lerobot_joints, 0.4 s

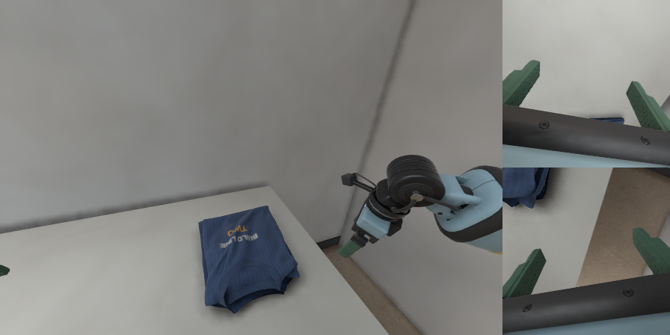R joints 81 79 -41 128 -99 92 14, 432 -373 999, 31 2 -95, 50 -85 15, 110. L joints 100 68 -53 121 85 -102 -41, 459 344 1037, 26 -1 -97, 97 1 26, 110. Torso joints 411. Base. Head -17 26. Camera 199 -27 1349, 86 -27 -43, -30 -96 0
{"right_j1.pos": 81.4, "right_j2.pos": 78.7, "right_j3.pos": -41.2, "right_j4.pos": 128.3, "right_j5.pos": -98.6, "right_j6.pos": 92.1, "right_j7.pos": 14.0, "right_grip.pos": 100, "left_j1.pos": 100.3, "left_j2.pos": 68.0, "left_j3.pos": -53.0, "left_j4.pos": 121.1, "left_j5.pos": 84.6, "left_j6.pos": -102.3, "left_j7.pos": -40.5, "left_grip.pos": 100, "t1.pos": 411.0, "forward.pos": 0.0, "left.pos": 0.0, "turn_left.pos": 0.0, "pan.pos": -17.2, "tilt.pos": 25.8}

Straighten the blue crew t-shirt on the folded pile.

{"done": true}
